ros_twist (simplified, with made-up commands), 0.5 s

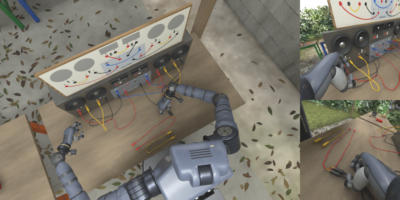R 398 -129 3, -33 -4 -94, -12 99 0, 11, tips 18 29 107, 17 65 108, 6 43 74, -10 40 66, -22 39 60. L 507 418 205, 15 -57 -81, -93 19 -31, 12, tips 17 -28 106, 17 -66 108, 7 -44 74, -10 -40 66, -21 -39 60. Base. Camera 171 118 1355, 25 -13 -96, -47 -88 0

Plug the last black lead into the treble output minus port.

right_twist: {linear: {x: -0.011, y: 0.023, z: -0.012}, angular: {x: 0.00, y: 0.00, z: 0.00}}
right_gripper: {position: 0.011}
right_thumb: {thumb_x: 0.000, thumb_y: 0.000, thumb_z: 0.000}
right_index: {index_x: 0.000, index_y: 0.000, index_z: 0.000}
right_middle: {middle_x: 0.000, middle_y: 0.000, middle_z: 0.000}
right_ring: {ring_x: 0.000, ring_y: 0.000, ring_z: 0.000}
right_little: {little_x: 0.000, little_y: 0.000, little_z: 0.000}
left_twist: {linear: {x: 0.000, y: 0.000, z: 0.000}, angular: {x: 0.00, y: 0.00, z: 0.00}}
left_gripper: {position: 0.011}
left_thumb: {thumb_x: 0.000, thumb_y: 0.000, thumb_z: 0.000}
left_index: {index_x: 0.000, index_y: 0.000, index_z: 0.000}
left_middle: {middle_x: 0.000, middle_y: 0.000, middle_z: 0.000}
left_ring: {ring_x: 0.000, ring_y: 0.000, ring_z: 0.000}
left_little: {little_x: 0.000, little_y: 0.000, little_z: 0.000}
cmd_vel: {linear: {x: 0.000, y: 0.000}, angular: {z: 0.000}}
